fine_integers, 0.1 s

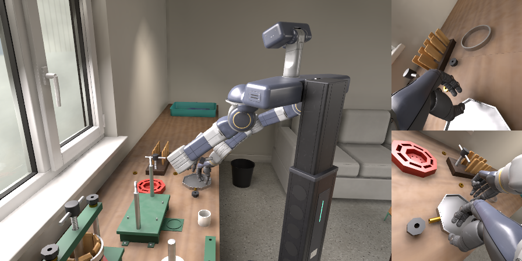R 370 165 54, 0 0 -100, 100 4 1, 22, tips 15 28 124, 24 66 125, 6 65 126, -10 40 66, -21 39 60. L 524 136 52, 0 0 -100, -100 -4 0, 22, tips 15 -28 124, 24 -66 125, 6 -65 126, -10 -40 66, -21 -39 59. Base. Camera -607 932 735, 77 -56 -31, -59 -81 1
36972,16468,5353,21701,22681,71,2222,1506,2830,12420,2364,6555,12494,600,6550,12573,-985,4000,6625,-2136,3918,5963,52430,13577,5158,22679,-21726,81,2220,1508,-2830,12420,2364,-6553,12493,604,-6547,12572,-986,-4025,6610,-2123,-3913,5944,0,0,0

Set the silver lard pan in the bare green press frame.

37017,16415,3988,21700,22682,66,2232,1517,2815,12423,2383,6604,12553,598,6549,12577,-970,4011,6653,-2102,3942,6005,52347,13560,3179,22680,-21725,76,2232,1520,-2814,12423,2382,-6605,12553,601,-6543,12575,-1069,-4028,6611,-2055,-3868,5955,-5,0,-4
